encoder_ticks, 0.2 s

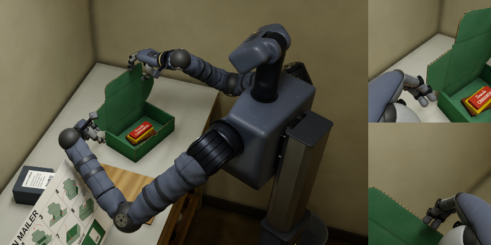R joints 51 12 -45 114 3 -95 45, 590 -24 304, 43 3 -90, 90 7 43, 43, tips 15 18 124, 24 76 126, 6 76 126, -10 41 66, -21 40 59. L joints 27 36 -8 93 77 -77 10, 555 219 175, -19 -61 -77, -95 31 -1, 43, tips 15 -18 124, 24 -76 125, 6 -76 125, -10 -40 66, -22 -39 60. Torso joints 780. Base. Camera -499 1075 1486, 45 -58 -68, -76 -64 4
2631,2182,1534,3339,2083,971,2556,43,15,18,124,24,76,126,6,76,126,-10,41,66,-21,40,59,2358,2453,1954,3109,2927,1168,2157,43,15,-18,124,24,-76,125,6,-76,125,-10,-40,66,-22,-39,60,780,0,0,2048

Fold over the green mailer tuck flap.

2696,2185,1505,3263,2089,1014,2594,43,15,18,124,24,75,126,6,76,126,-10,41,65,-21,40,59,2357,2454,1954,3111,2927,1168,2159,43,15,-18,124,24,-76,125,6,-76,125,-10,-40,66,-21,-39,60,779,0,0,2048
